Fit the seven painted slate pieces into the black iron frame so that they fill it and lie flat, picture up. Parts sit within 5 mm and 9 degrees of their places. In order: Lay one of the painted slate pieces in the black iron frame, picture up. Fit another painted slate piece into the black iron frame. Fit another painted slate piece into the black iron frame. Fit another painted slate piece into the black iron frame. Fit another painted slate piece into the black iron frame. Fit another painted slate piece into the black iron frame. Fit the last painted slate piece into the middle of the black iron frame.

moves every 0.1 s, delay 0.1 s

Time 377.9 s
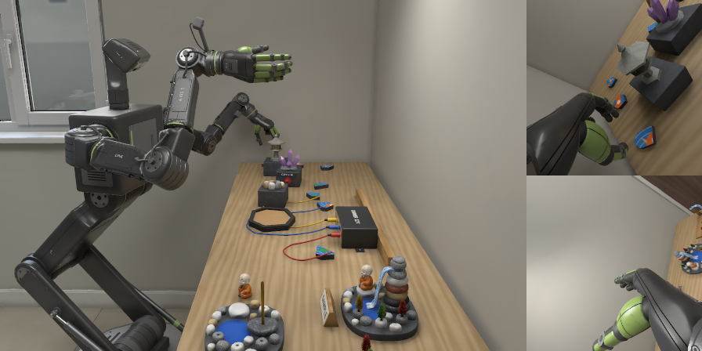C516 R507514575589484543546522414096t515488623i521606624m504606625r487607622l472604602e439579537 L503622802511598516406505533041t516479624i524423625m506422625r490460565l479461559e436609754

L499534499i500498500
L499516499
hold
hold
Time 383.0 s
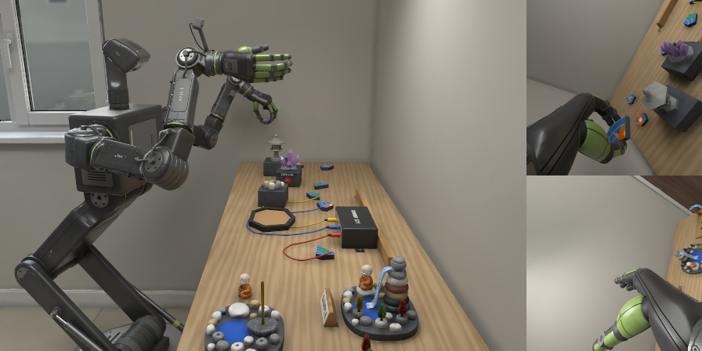C516 R507514575589484543546523414096t515488623i521606624m504606625r487607622l472604602e439579537 L503589788525593526408515535031t515477624i523432625m506430625r490459558l478459552e438604756

L504495439495500498500e487512500
L504498438494500499500e488508501
L504499437494500498500e493507499
L504499437495500498500
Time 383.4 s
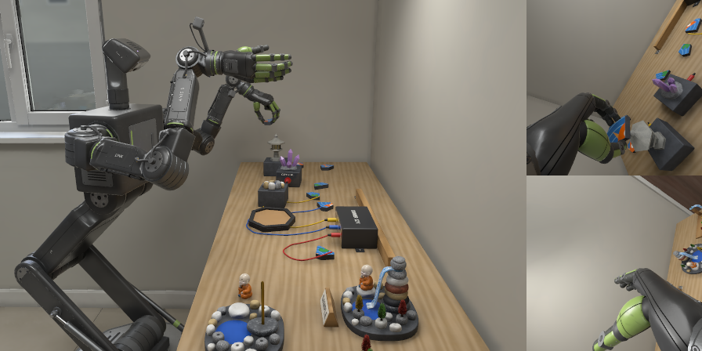C516 R507514575589484543546523414096t515488623i521606624m504606625r487607622l472604602e439579537 L505587762527594521408519534031t515477624i523432625m506430625r490459558l478459552e434609755

L505499437495500498500
L505500438494500499500
L505500438493501499500
L504499437494501498500
